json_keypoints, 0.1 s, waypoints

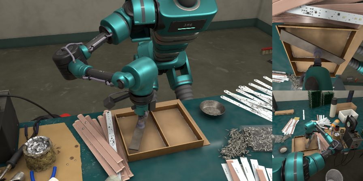R 444 -253 39, 0 0 -100, -95 -33 0, 0. Camera 1026 -397 566, -81 18 -56, 22 98 0
{"arm": {"points": [444.6, -252.9, 159.4, 453.9, -249.8, 39.4, 435.0, -256.3, 39.5]}}

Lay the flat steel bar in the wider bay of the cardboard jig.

{"arm": {"points": [444.7, -253.0, 152.8, 453.9, -249.9, 32.7, 435.0, -256.4, 32.8]}}
